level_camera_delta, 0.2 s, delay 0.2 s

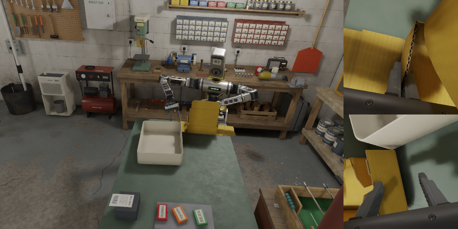R 74 987 1631, 29 87 -40, -94 34 7, 62. L 416 1048 1585, -3 88 -46, -100 0 7, 3. Base. Camera 1926, 2 50 86, 100 -5 0

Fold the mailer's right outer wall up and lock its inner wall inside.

R558480494500500500501 L499517496501501500501 B500500500
